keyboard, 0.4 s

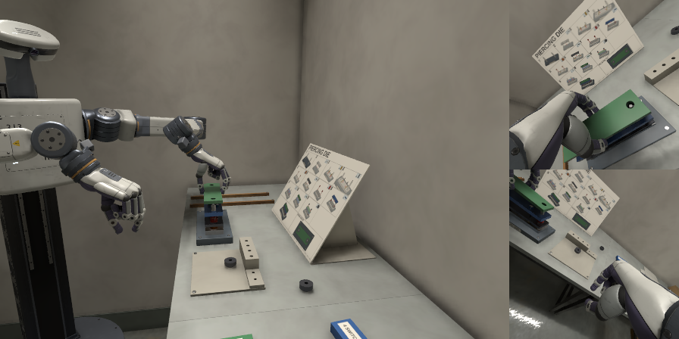R -276 270 640, 4 100 1, 99 -5 14, 8, tips 15 30 124, 15 63 125, 7 43 74, -10 40 66, -22 39 59. L -138 291 1003, -1 100 0, -99 -1 -17, 50, tips 15 -13 125, 25 -78 126, 7 -78 125, -10 -43 56, -22 -42 51. Base. Camera 1209, 0 22 98, 100 0 0

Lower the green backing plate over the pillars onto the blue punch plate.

R> x1 L> d1 f8 x14 thumb 0 -1 -1
